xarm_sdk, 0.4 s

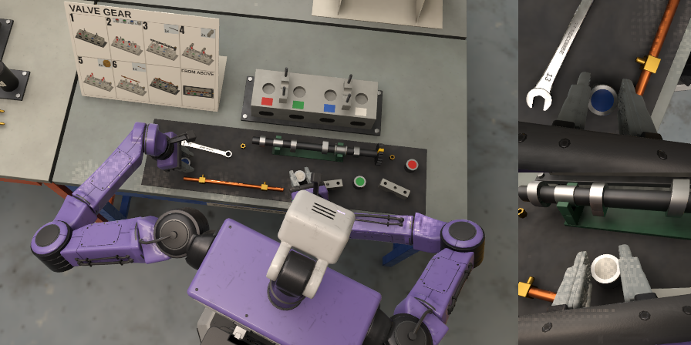R 404 104 34, 63 53 -57, 64 -76 0, 33. L 294 408 31, 19 -34 -92, -87 -50 0, 33. Base. Camera -54 6 1448, 28 14 -95, 45 -89 0
right.set_servo_cartesian([403.7, 104.2, 33.8, -179.6, -55.2, 39.8])
right.set_gripper_position(301)
left.set_servo_cartesian([293.7, 408.0, 31.5, 179.8, -23.1, -59.9])
left.set_gripper_position(300)
base.move(0.0, 0.0, 0.0)

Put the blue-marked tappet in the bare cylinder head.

right.set_servo_cartesian([399.2, 98.7, 53.2, -179.6, -55.2, 39.6])
right.set_gripper_position(4)
left.set_servo_cartesian([293.9, 408.2, 31.4, 179.9, -23.1, -59.9])
left.set_gripper_position(210)
